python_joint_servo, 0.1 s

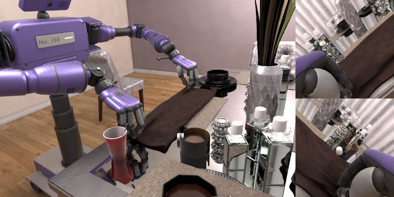R joints 89 30 -99 110 34 -78 86, 796 -109 36, 15 -7 -99, 99 7 15, 0, tips 30 73 215, 41 98 219, 11 94 217, -18 75 99, -39 73 90. L joints 77 84 -88 113 51 -38 43, 737 623 35, 15 0 -99, -99 8 -15, 0, tips 28 -74 215, 41 -91 218, 11 -96 219, -18 -75 99, -39 -73 90. Torso joints 394. Camera 1415 -779 568, -57 74 -37, 81 58 -8
right.servo_j([1.547, 0.518, -1.729, 1.926, 0.590, -1.369, 1.495])
right.gripper.move(0.000)
right.move_thumb(0.030, 0.073, 0.215)
right.move_index(0.041, 0.098, 0.219)
right.move_middle(0.011, 0.094, 0.217)
right.move_ring(-0.018, 0.075, 0.099)
right.move_little(-0.039, 0.073, 0.090)
left.servo_j([1.343, 1.470, -1.531, 1.967, 0.896, -0.659, 0.746])
left.gripper.move(0.000)
left.move_thumb(0.028, -0.074, 0.215)
left.move_index(0.041, -0.091, 0.218)
left.move_middle(0.011, -0.096, 0.219)
left.move_ring(-0.018, -0.075, 0.099)
left.move_little(-0.039, -0.073, 0.090)
torso.move(0.394)

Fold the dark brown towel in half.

right.servo_j([1.549, 0.515, -1.749, 1.939, 0.544, -1.376, 1.524])
right.gripper.move(0.025)
right.move_thumb(0.027, 0.053, 0.217)
right.move_index(0.041, 0.111, 0.219)
right.move_middle(0.011, 0.111, 0.219)
right.move_ring(-0.017, 0.069, 0.111)
right.move_little(-0.037, 0.069, 0.102)
left.servo_j([1.322, 1.485, -1.532, 1.982, 0.810, -0.612, 0.813])
left.gripper.move(0.025)
left.move_thumb(0.026, -0.052, 0.218)
left.move_index(0.043, -0.109, 0.220)
left.move_middle(0.011, -0.111, 0.220)
left.move_ring(-0.017, -0.069, 0.111)
left.move_little(-0.037, -0.067, 0.100)
